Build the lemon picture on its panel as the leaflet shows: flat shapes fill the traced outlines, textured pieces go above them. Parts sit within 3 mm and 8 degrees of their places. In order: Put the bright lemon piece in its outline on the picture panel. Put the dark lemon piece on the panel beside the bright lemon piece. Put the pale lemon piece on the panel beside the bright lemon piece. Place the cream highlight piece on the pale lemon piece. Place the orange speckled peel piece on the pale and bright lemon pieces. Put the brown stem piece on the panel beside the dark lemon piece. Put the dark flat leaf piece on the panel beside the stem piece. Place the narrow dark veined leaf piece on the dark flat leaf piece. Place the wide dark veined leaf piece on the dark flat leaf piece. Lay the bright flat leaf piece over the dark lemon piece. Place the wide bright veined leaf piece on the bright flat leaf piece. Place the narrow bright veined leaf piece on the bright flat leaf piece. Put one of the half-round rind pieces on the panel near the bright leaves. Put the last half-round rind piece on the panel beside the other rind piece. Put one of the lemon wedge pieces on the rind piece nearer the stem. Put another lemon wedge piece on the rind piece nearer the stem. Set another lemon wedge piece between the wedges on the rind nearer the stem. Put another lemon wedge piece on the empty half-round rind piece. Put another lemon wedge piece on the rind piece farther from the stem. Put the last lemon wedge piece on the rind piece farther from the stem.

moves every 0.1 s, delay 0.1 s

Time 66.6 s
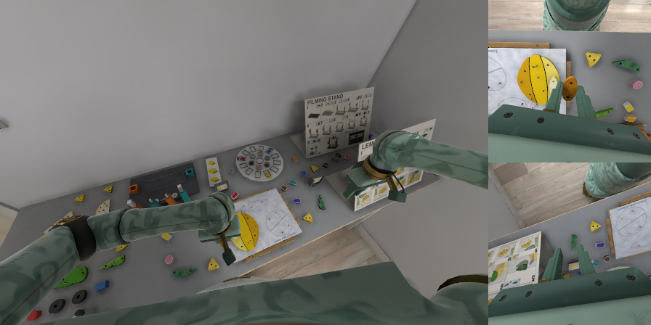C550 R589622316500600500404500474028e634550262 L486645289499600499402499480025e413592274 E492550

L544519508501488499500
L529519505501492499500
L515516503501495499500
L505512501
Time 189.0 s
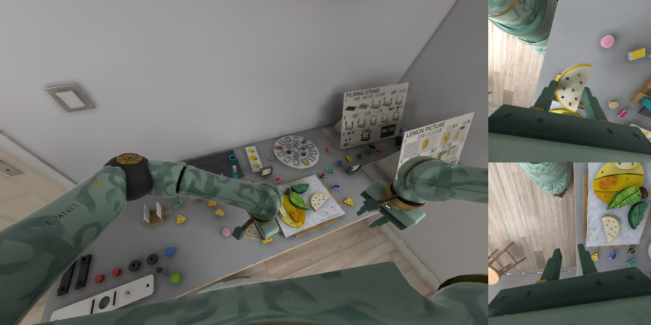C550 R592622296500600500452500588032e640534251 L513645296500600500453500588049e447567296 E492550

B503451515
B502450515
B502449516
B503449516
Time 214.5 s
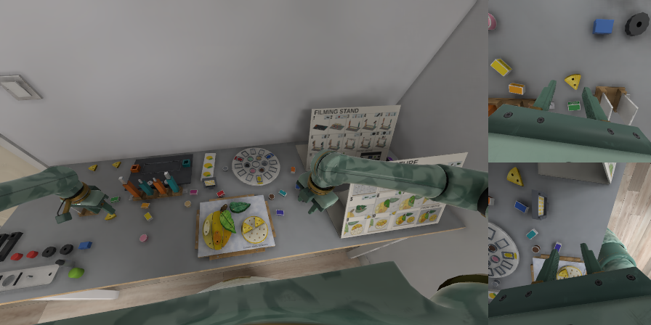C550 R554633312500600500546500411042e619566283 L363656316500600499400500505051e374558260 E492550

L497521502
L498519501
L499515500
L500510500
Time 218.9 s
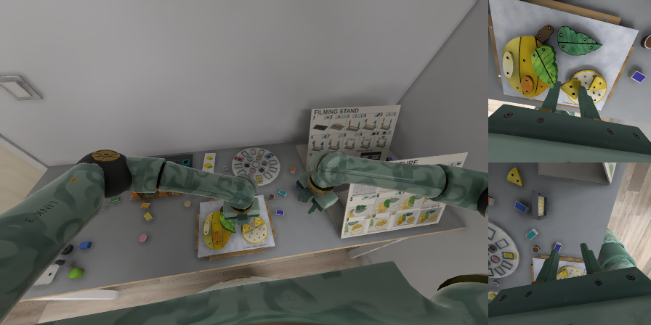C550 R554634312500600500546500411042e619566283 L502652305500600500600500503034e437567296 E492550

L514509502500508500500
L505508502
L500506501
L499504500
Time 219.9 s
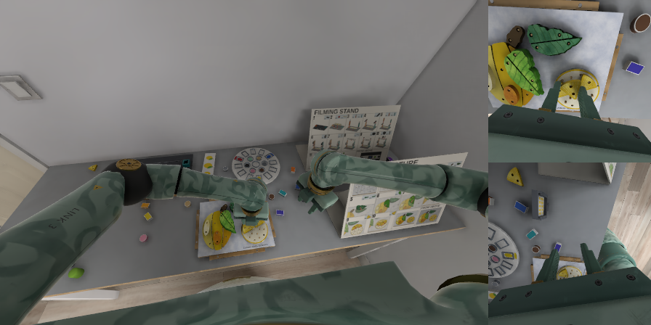C550 R554634312500600500546500411042e619566283 L505656306500600500600500496034e442570295 E492550

L500504506
L500504504500499499500
L500504501
L500503499
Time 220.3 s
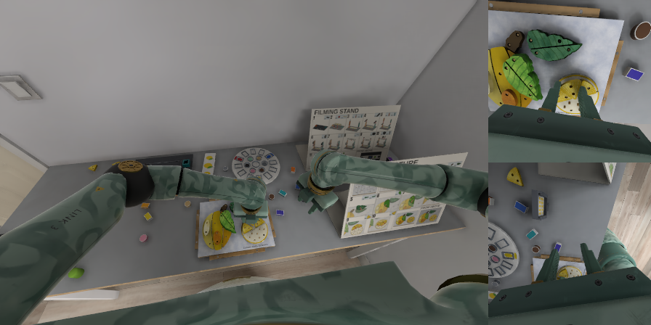C550 R554634312500600500546500411042e619566283 L505658309500600500600500498034e442572294 E492550

L500502498
hold
L500501499
hold
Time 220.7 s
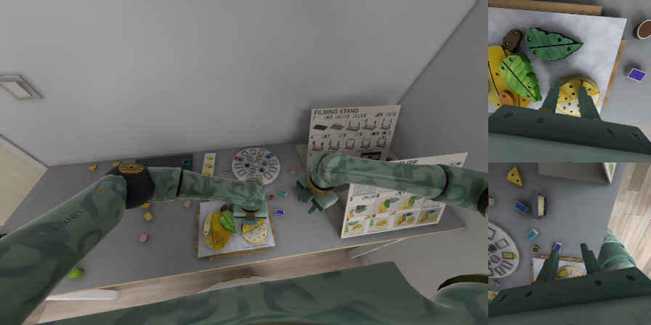C550 R554634312500600500546500411042e619566283 L505659308500600500600500498034e442572294 E492550

hold
hold
hold
R509497496 L500499500500500500510
R520493492 L500499500500500500508
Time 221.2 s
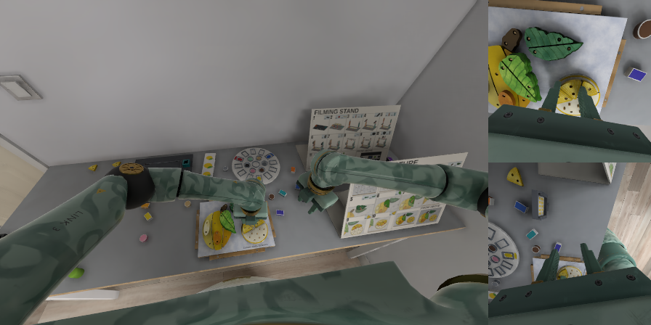C550 R555633311500600500546500411042e621565282 L505659308500600500600500498043e443572294 E492550

R534489486
R545487481499500500500 L500499499
R550485479 L500494499
R550485480 L499488500
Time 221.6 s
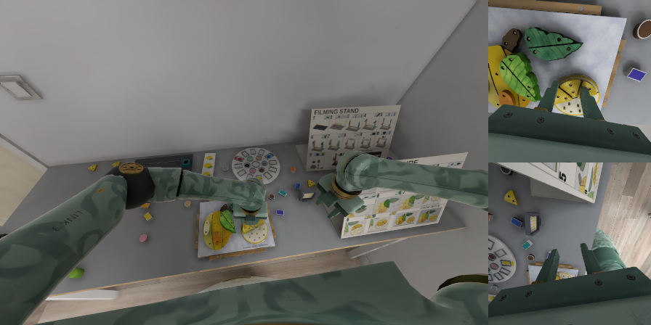C550 R573628304500600500546500411042e632553268 L505658308500600500600500498042e442572294 E492550

R545486482 L494483502500498500500
R538488484 L487480506500495501500
R528491488 L474475513500491500500
R518494492 L463472519499487500500
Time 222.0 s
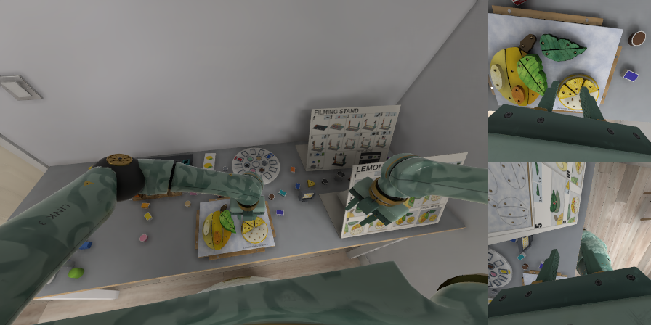C550 R588623298500600500546500411042e637541255 L502651310500600501600500503042e439568296 E492550

R509497496 L454476524499484500500
L451482526499483500500
L450487526500482500500e464483496
L449489526500482501500
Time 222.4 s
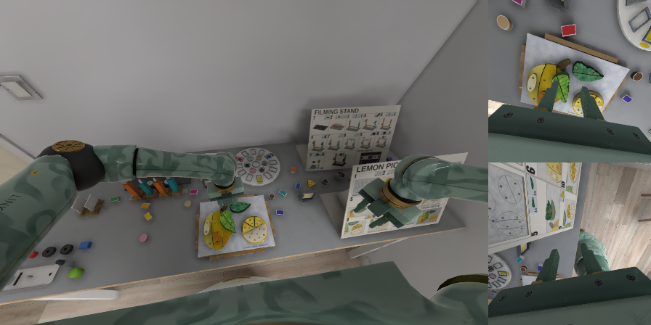C550 R592622297500600500546500411042e638536251 L483641320501600500597499526042e423559296 E492550

L449489526500482501500
L450489526500482500500
L454491524500484500500
L460492521499486501500
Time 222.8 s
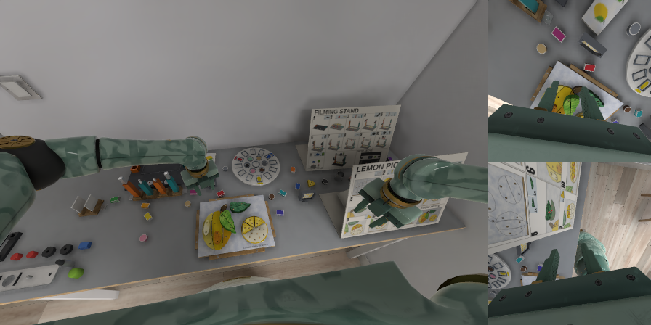C550 R592622297500600500546500411042e638536251 L461637331501600500586499550042e409554293 E492550

L471494515500490501500
L482496510500493500500
L491498504
hold
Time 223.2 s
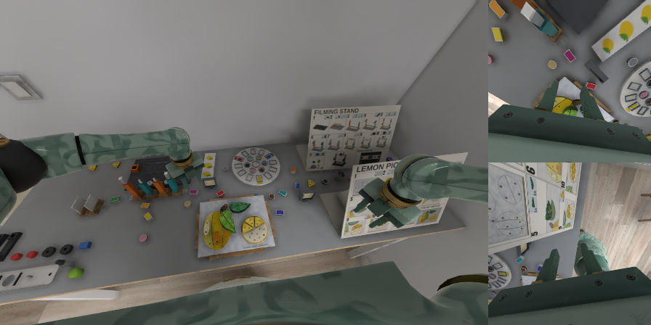C550 R592622297500600500546500411042e638536251 L450635337501600500579500562042e403552290 E492550

hold
hold
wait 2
B501498494
B504496484
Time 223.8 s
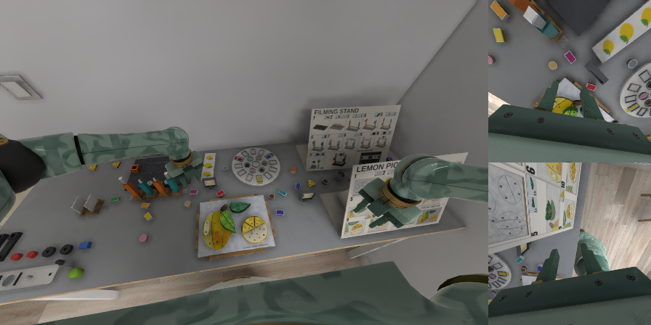C550 R592622297500600500546500411042e638536251 L450635337500600500579500562042e403552290 E492550

B506493472
B508490461
B510487451
B512484442
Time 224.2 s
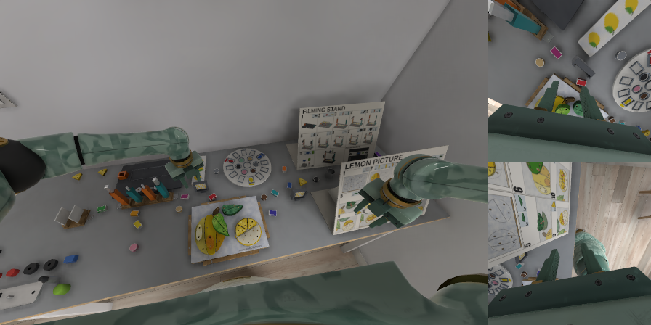C550 R592622297500600500546500411042e639536249 L450635337501600500579500562042e405552293 E492550

B514482434
B515481428
B515479423
B516479421
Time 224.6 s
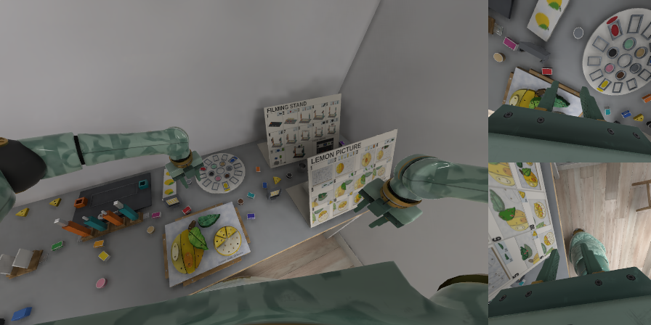C550 R592622297500600500546500411042e638536251 L450635337500600500579500562042e403552290 E492550

B516479420
B516479421
B515479424
B515480429
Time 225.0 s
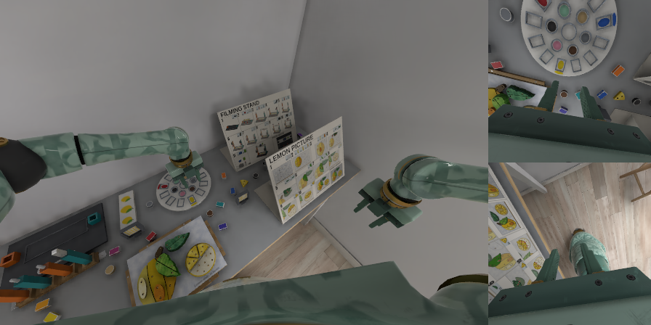C550 R592622297500600500546500411042e640536248 L450635337500600500579500562042e406552294 E492550

B514482435
B512485443
B509488453
L499499499 B507490463
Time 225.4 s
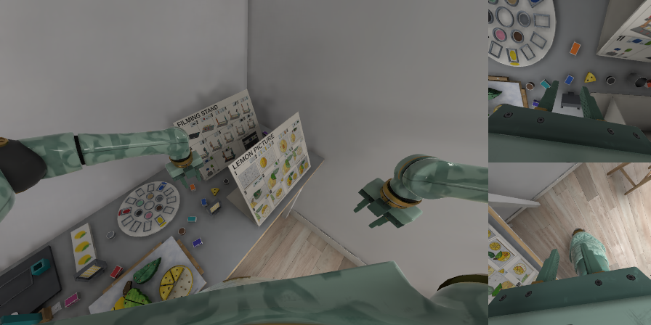C550 R591622297500600500546500411042e638536249 L450635337500600500579500562042e404552292 E492550

B506493474
B504496486
hold
hold
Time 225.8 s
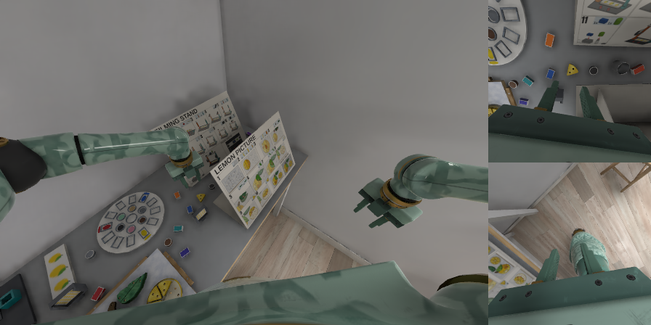C550 R591622297500600500546500411042e637536251 L450635337500600500579500562042e403552290 E492550

hold
hold
hold
hold
